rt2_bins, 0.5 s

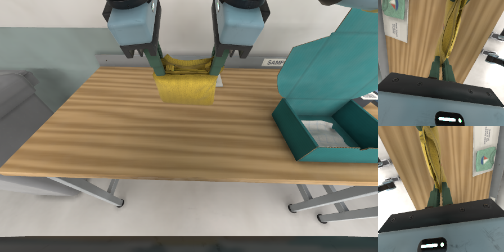R 501 -55 269, 34 8 -94, 94 0 34, 8. L 503 65 267, 33 -10 -94, -94 -1 -33, 8. Base. Head 0 50. Camera 222 1 401, 64 0 -77, 0 -100 0

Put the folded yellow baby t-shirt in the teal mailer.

0 128 128 128 128 128 128 246 128 128 128 128 128 128 243 130 101 128 128 128
